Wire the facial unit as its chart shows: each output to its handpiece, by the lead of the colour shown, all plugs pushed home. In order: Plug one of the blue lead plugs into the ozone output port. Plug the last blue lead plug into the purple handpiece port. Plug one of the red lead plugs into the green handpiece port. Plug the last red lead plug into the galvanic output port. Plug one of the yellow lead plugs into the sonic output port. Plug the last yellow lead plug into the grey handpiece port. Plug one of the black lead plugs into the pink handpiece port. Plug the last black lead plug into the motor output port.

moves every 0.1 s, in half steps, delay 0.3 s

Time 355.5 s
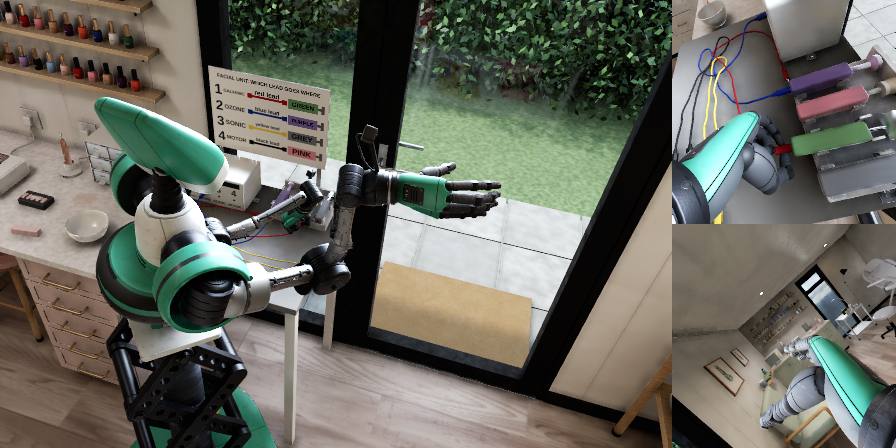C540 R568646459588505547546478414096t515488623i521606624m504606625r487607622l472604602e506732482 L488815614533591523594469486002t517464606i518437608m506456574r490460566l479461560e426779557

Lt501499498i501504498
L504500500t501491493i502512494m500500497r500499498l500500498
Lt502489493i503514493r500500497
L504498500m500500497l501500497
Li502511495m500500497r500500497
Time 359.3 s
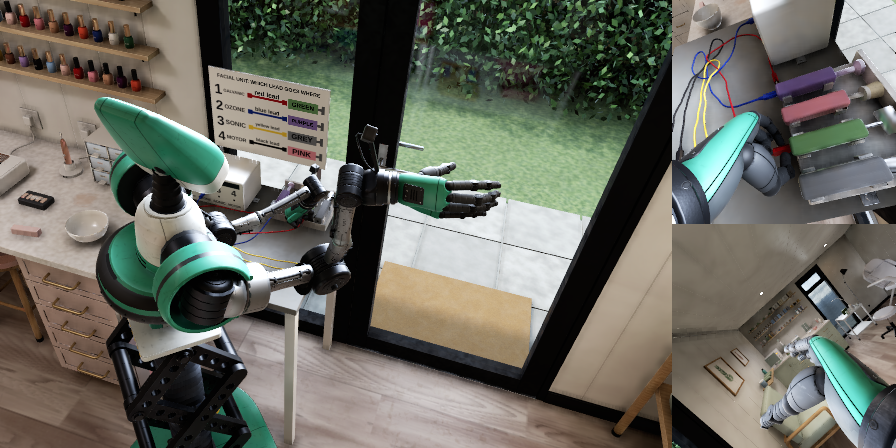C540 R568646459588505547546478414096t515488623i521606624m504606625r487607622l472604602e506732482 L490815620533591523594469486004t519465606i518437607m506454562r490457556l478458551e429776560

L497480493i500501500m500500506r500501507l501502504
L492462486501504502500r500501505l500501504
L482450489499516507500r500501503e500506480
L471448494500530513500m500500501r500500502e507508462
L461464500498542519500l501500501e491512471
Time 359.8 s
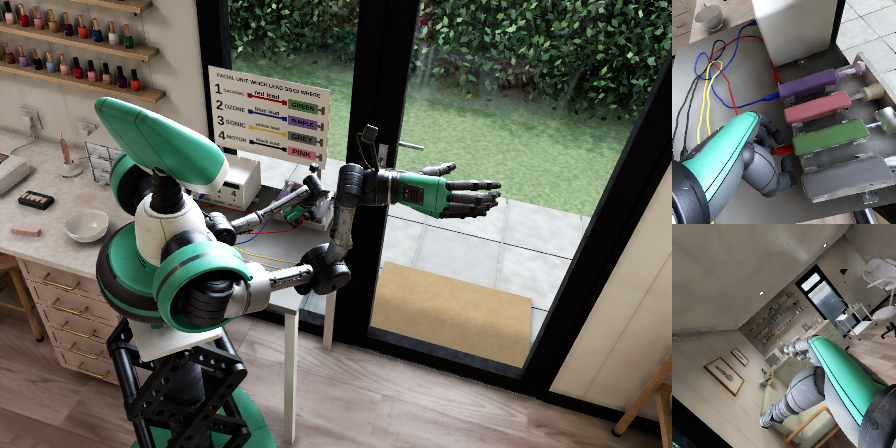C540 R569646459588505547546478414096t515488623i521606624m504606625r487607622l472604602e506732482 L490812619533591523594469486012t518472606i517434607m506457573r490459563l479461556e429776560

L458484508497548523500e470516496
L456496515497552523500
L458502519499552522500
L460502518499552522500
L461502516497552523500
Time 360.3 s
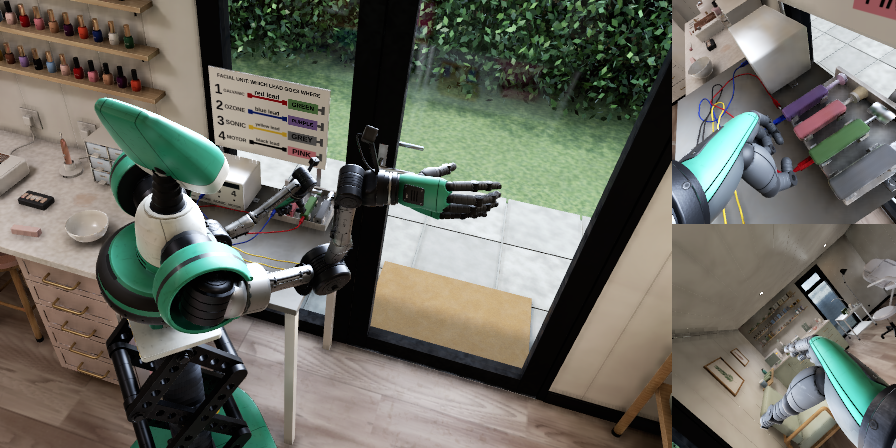C540 R569646459588505547546478414096t515488623i521606624m504606625r487607622l472604602e506732482 L481803618526596511587482454012t518472606i517434607m506457574r490460566l479461559e426779555

L458504515497552521500
L458504515497552521500
L461504516498552521500
L461504516498552521500
L460506514497550523500e432494529
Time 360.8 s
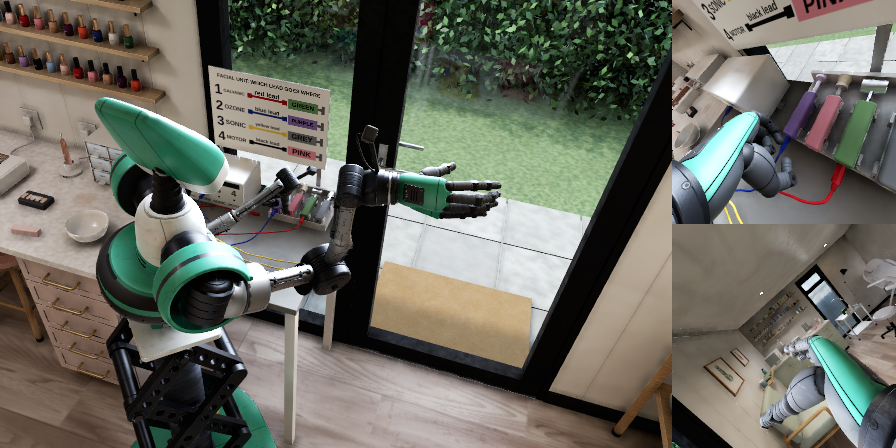C540 R569646459588505547546478414096t515488623i521606624m504606625r487607622l472604602e506732482 L469804623508600500557495418012t518472606i517434607m506457574r490460566l479461559e411783562

L460508514497550523500
L460512514497552521500
L458514515498552521500
L460516514498552521500
L462518513498550521500
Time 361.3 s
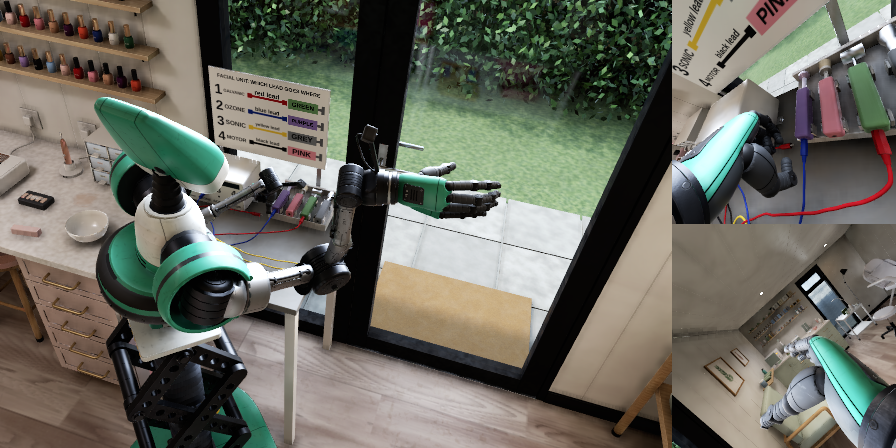C540 R569646459588505547546478414096t515488623i521606624m504606625r487607622l472604602e506732482 L458806627487599499513501401012t518472606i517434607m506457574r490460566l479461559e394782569

L466520511498544519500
L469520510499538516500
L477516508499530512500
L485510505499520507500
L492504501499510503500
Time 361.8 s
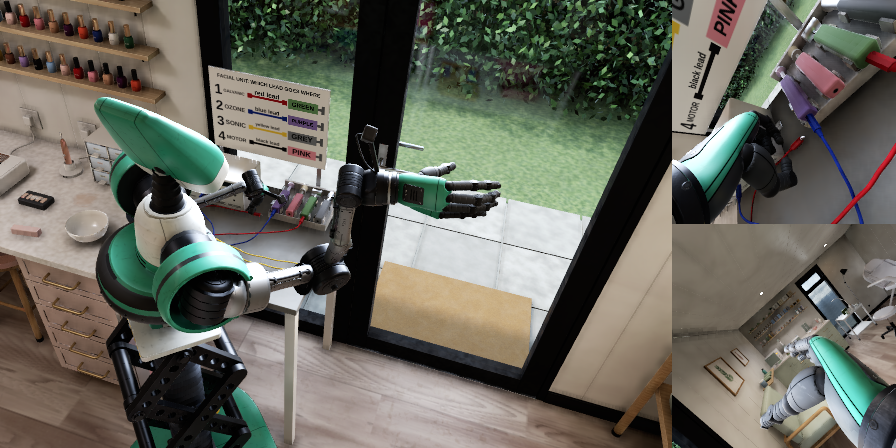C540 R568646459588505547546478414096t515488623i521606624m504606625r487607622l472604602e506732482 L447810631470595507468497405012t518472606i517434607m506457574r490460566l479461559e376778573

hold
L498500501500500500500
hold
L500500500
hold
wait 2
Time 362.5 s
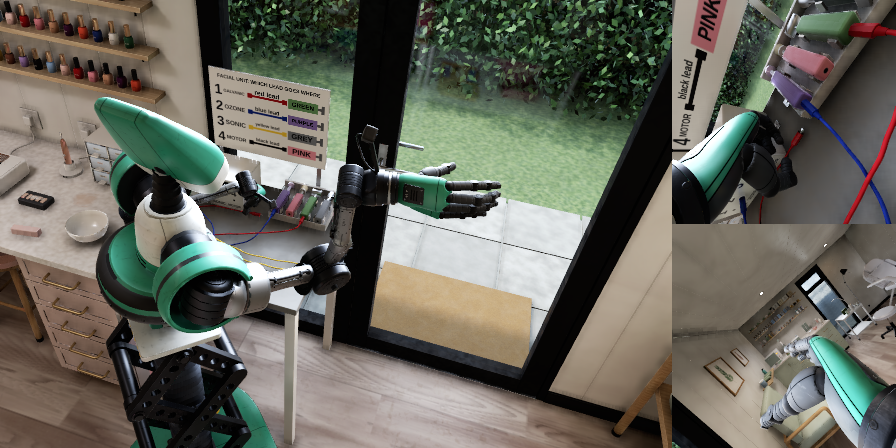C540 R568646459588505547546478414096t515488623i521606624m504606625r487607622l472604602e506732482 L444812632467594510456494410012t518472606i517434607m506457574r490460566l479461559e370775575

L501510513501498506500
L505522526502496510500
L506532528504496509500
L505538520503496507500
L502536504
L496530486
L490518469
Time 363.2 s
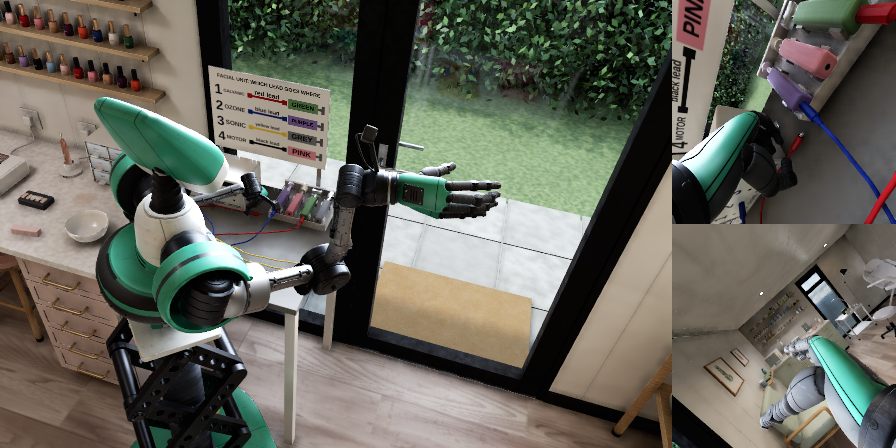C540 R568646459588505547546478414096t515488623i521606624m504606625r487607622l472604602e506732482 L444817636462592511458493409012t518472606i517434607m506457574r490460566l479461559e374775577

L486506460
L486500456e474498486
L486498456
L487498462
L490500467
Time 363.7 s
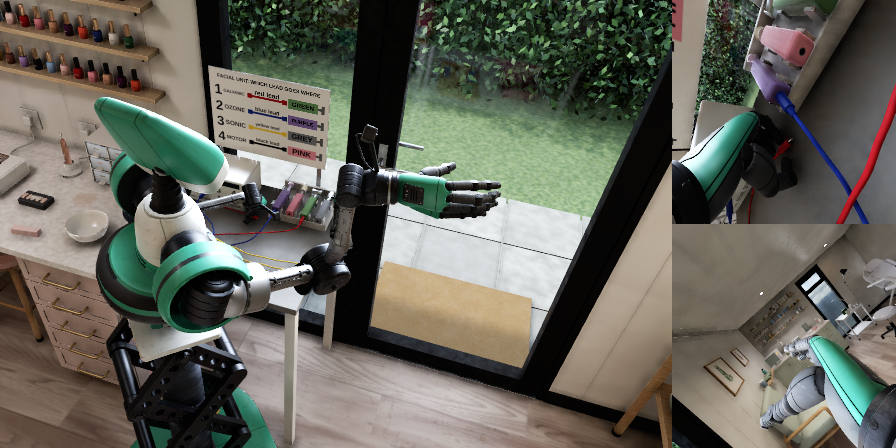C540 R568646459588505547546478414096t515488623i521606624m504606625r487607622l472604602e506732482 L443823631460591511459493409012t518472606i517434607m506457574r490460566l479461559e372777573

L494500481
hold
L500500500
hold
hold
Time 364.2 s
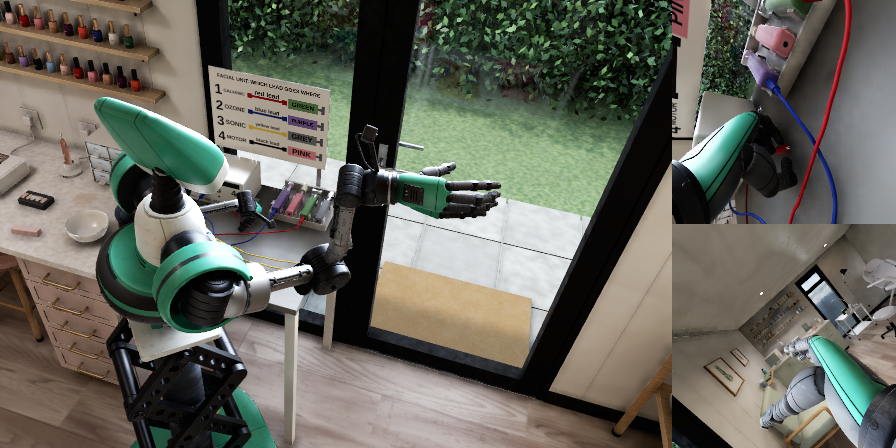C540 R568646459588505547546478414096t515488623i521606624m504606625r487607622l472604602e506732482 L440823622460591511459493409012t518472606i517434607m506457574r490460566l479461559e367776570

hold
L493500503
L485500505
L483500492
L488498479
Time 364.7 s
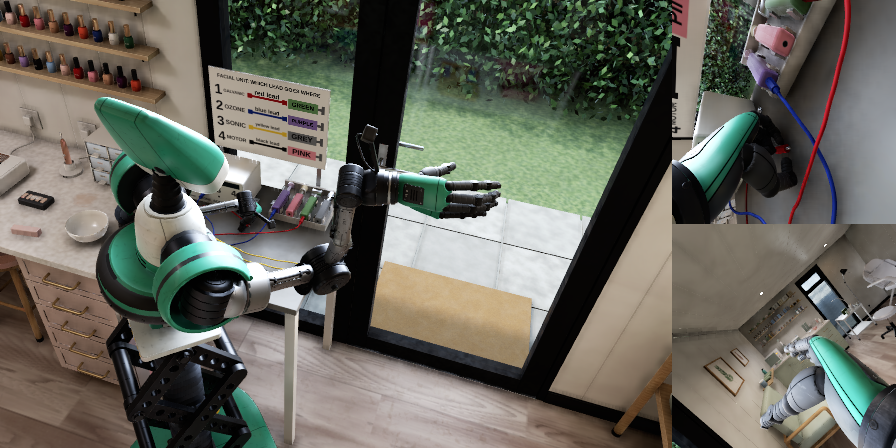C540 R568646459588505547546478414096t515488623i521606624m504606625r487607622l472604602e506732482 L440823622460591511459493409012t518472606i517434607m506457574r490460566l479461559e368776570

L490498474
L494498477
L495500485
hold
hold
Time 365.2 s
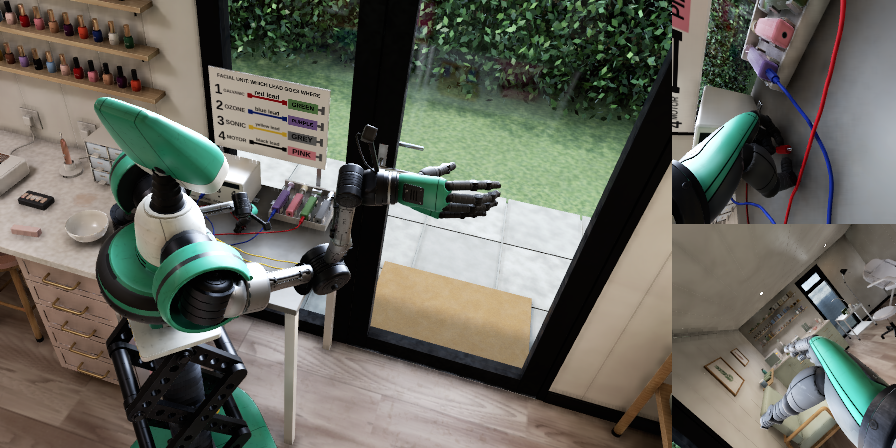C540 R568646459588505547546478414096t515488623i521606624m504606625r487607622l472604602e506732482 L437823619460591511459493409012t518472606i517434607m506457574r490460566l479461559e364776568

hold
L499484503498504496500
L498468505494508492500
L494468507486514484500
L491476509480520476500
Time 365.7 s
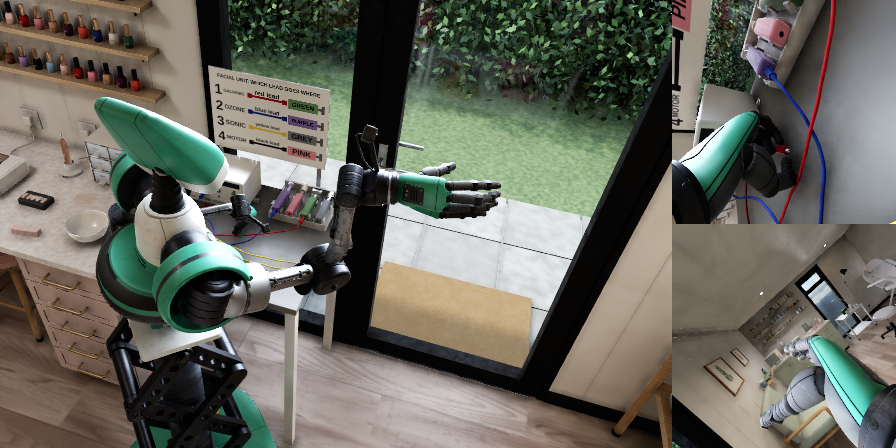C540 R568646459588505547546478414096t515488623i521606624m504606625r487607622l472604602e506732482 L436823618460591511459493409012t518472606i517434607m506457574r490460566l479461559e363776567

L489482509476526471500
L489484509474528468500
L490488511473530466500
L488492512473530464500
L488494512473528464500
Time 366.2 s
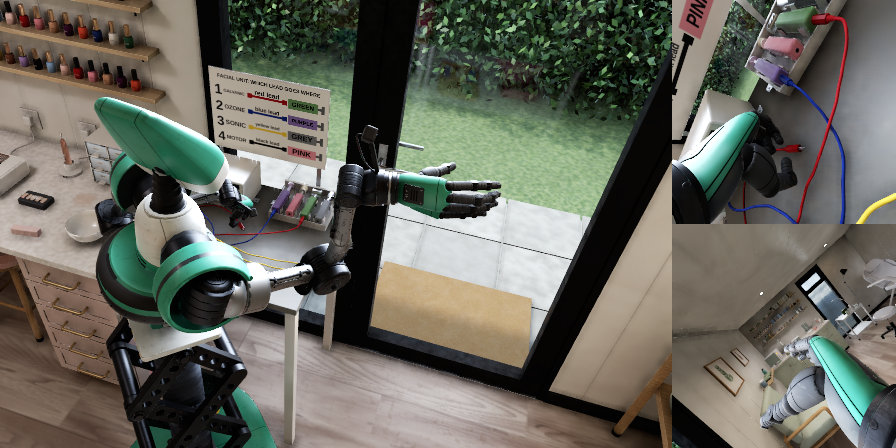C540 R568646459588505547546478414096t515488623i521606624m504606625r487607622l472604602e506732482 L435816619477597503445489417012t518472606i517434607m506457574r490460566l479461559e354770566

L488496512473528466500
L490498511476524471500
L491500509479520474500
L494500507485516481500
L495498504489512485500
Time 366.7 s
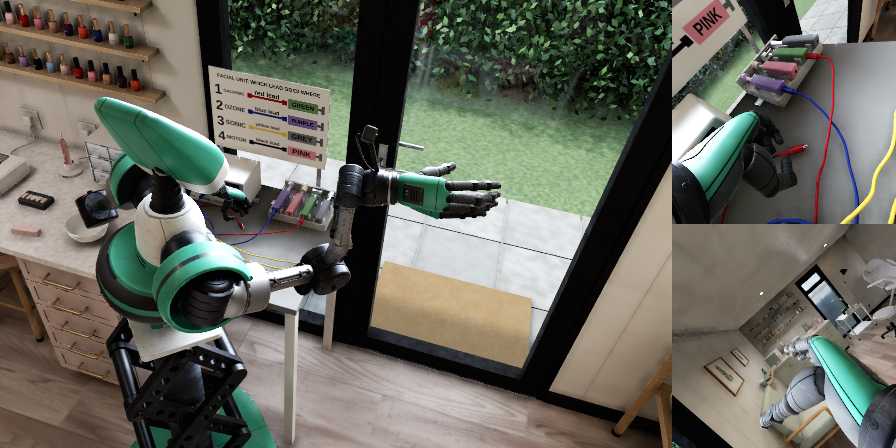C540 R568646459588505547546478414096t515488623i521606624m504606625r487607622l472604602e506732482 L434814621506598480422493438012t518472606i517434607m506457574r490460566l479461559e344762566

hold
L500500500
hold
L500500500
hold
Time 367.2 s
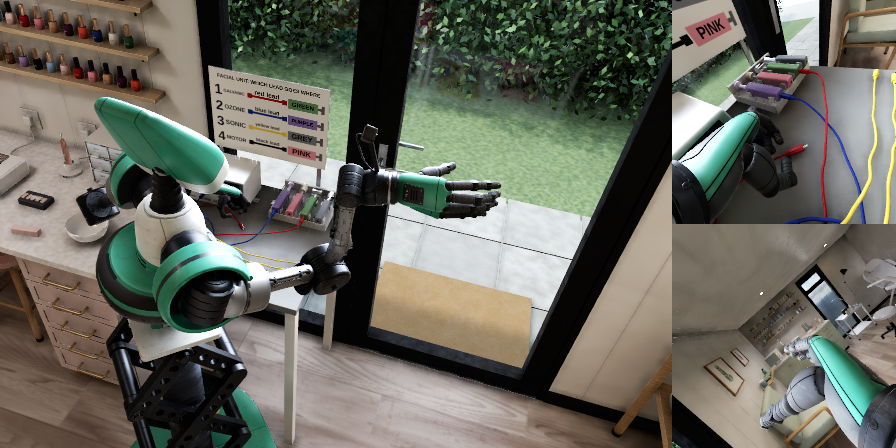C540 R568646459588505547546478414096t515488623i521606624m504606625r487607622l472604602e506732482 L432813622518593467414499450012t518472606i517434607m506457574r490460566l479461559e345762567

hold
L510514493498502501500t500499500i500501500
L519528489497504503500t500496499i501504499m500500499r500500499l500499499
L520538491497504503500t500499500i500501500m500500501r500501500l500499500
L515540493t500495499i501504499m500500499r500500498l500500499
L506534495t500501501i500500501m500500501r500500501l500500501
L501526497t500499500i500503500m500499500r500499500
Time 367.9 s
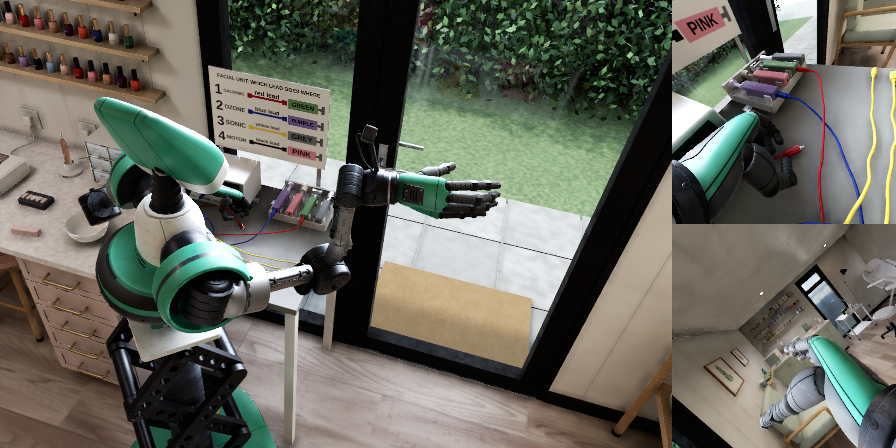C540 R568646459588505547546478414096t515488623i521606624m504606625r487607622l472604602e506732482 L435816621517592466413497451010t518471606i518435607m506457574r490460566l479461559e346763569

L500514500500500500500t500502501i500499501r500500501
hold
Li499497501m500500501
hold
Lt500498500i500501501
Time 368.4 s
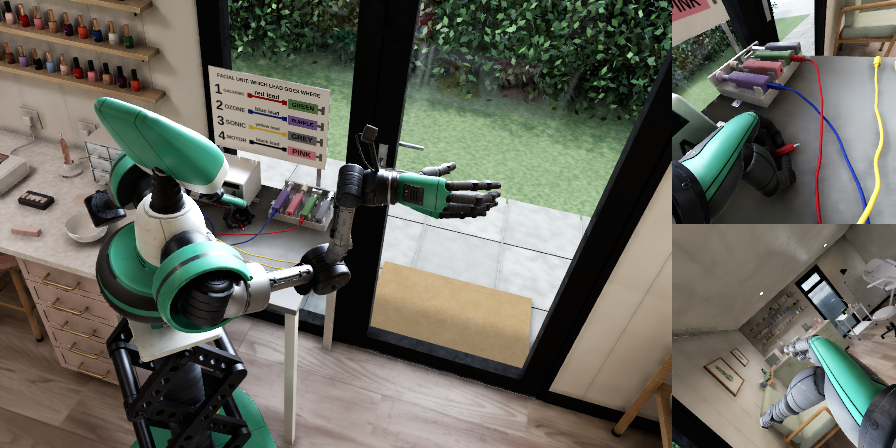C540 R568646459588505547546478414096t515488623i521606624m504606625r487607622l472604602e506732482 L437824620516592465412497452007t518469606i518438607m506456574r490459566l479461559e349765569

Lt500495500i500503501
Li500504501
Li500504501
L497506497t500501500i500502501
L497506497t500494496i501507496m500500498r500500499l500500499
Lt502485491i503514491m500500497r500500497l500500497
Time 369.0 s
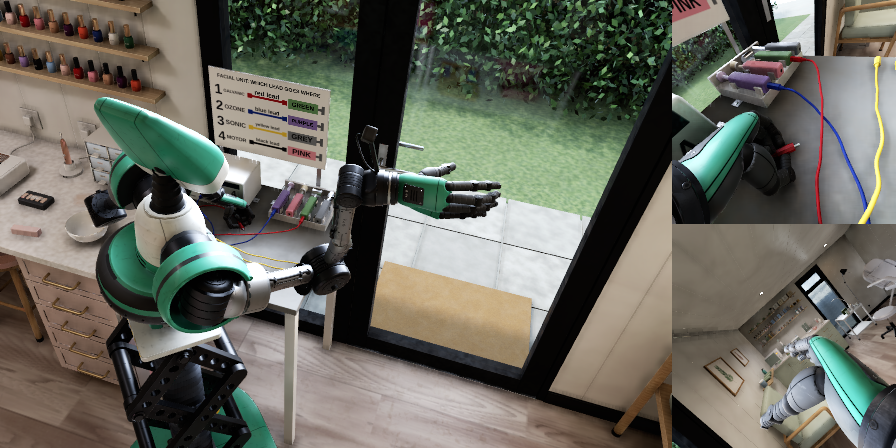C540 R569646459588505546546478414096t515488623i521606624m504606625r487607622l472604602e506732482 L437824620516592465412497452003t518466606i518440607m506456574r490460566l479461560e349765569

Lt503478486i504519487m500500497l501500497
Lt503480488i504518489m500500497r500500497
Lt503479487i504519488m500500497r500500497l501499498
Lm500500497r500500497l500500498
Li504520488m500500497r500500497l500500498
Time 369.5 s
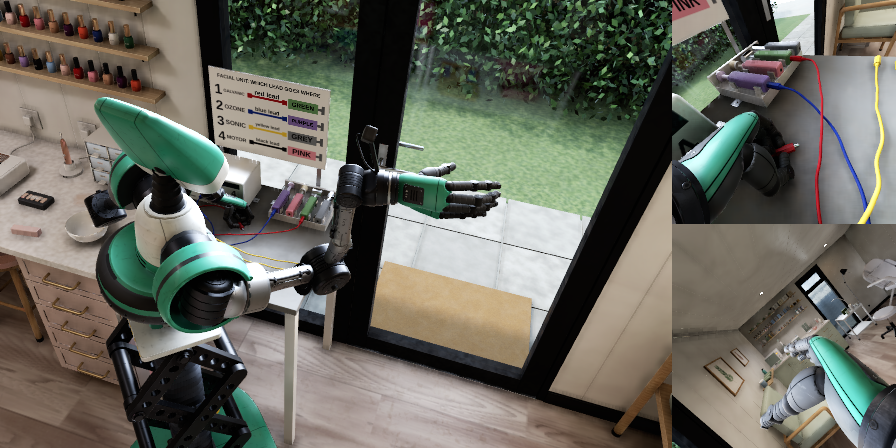C540 R568646459588505547546478414096t515488623i521606624m504606625r487607622l472604602e506732482 L437824620516592465412497452000t518464605i519442606m506456572r490460564l479461557e349765569

Lm500500497r500500497l500500498
hold
Li504520487m500500497r500499498l500499498
hold
L498502496
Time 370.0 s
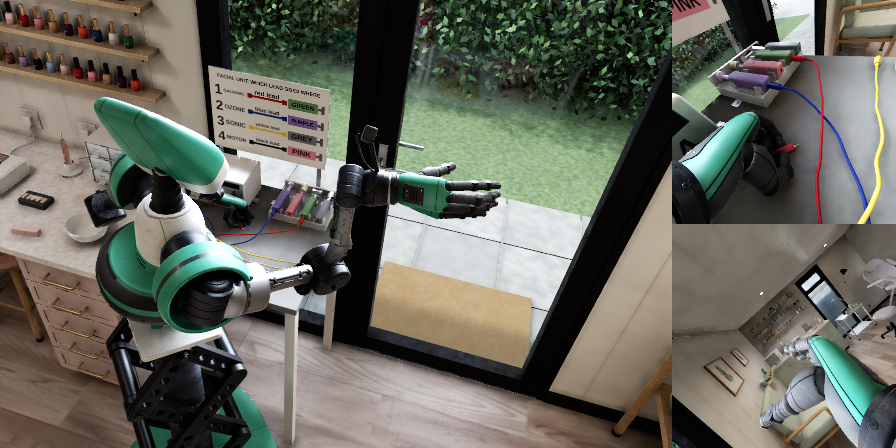C540 R568646459588505547546478414096t515488623i521606624m504606625r487607622l472604602e506732482 L437824620516592465413497452000t518463605i519442607m506456567r490460559l479460554e349765569

L497488497m500499498r499499499l500499499
L495466498
L488438503498494501500t503481488i504519487m500499499r499499499l500499499
L480424505496484502500t502485491i503515490m500499499r500499498l500499499
L464434508494466501500t501489494i502511493m500499498l500499498
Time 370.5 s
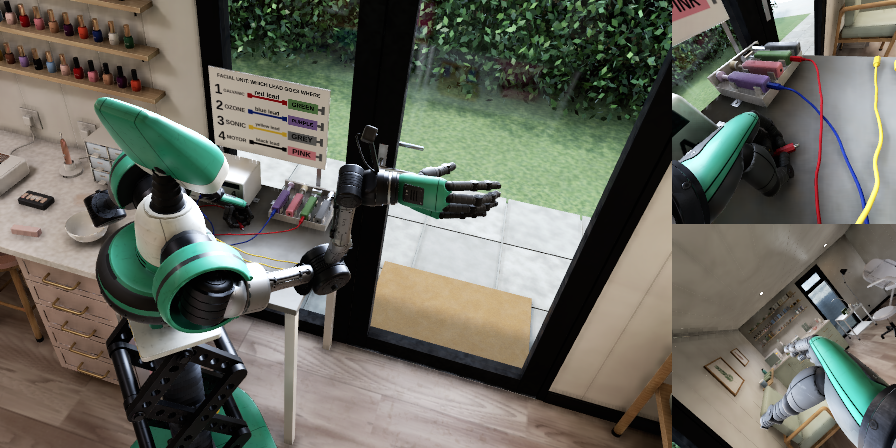C540 R568646459588505547546478414096t515488623i521606624m504606625r487607622l472604602e506732482 L436823620515592465413496452000t518463605i519442607m506456564r490459557l478459552e349765569

L448452511492450501500t502488493i503512492m500500499r500499499l500500499
L441472511492442501500t502486492i503514491
L441488511491442500500t503483490i504516489m500500501
L443498510489442501500t503481488i504518488l501500501
L444500512489440501500t503479487i505520486m500500501
